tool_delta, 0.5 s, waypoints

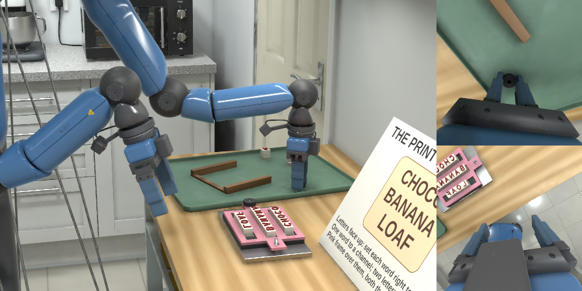R -99 512 1263, 34 94 -4, -12 0 -99, 94. L 203 641 1693, 0 100 0, 32 0 95, 28. Base. Camera 661, 0 31 95, 100 0 0

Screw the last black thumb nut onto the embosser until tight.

R499501500 L499490463501501499491 B500500500
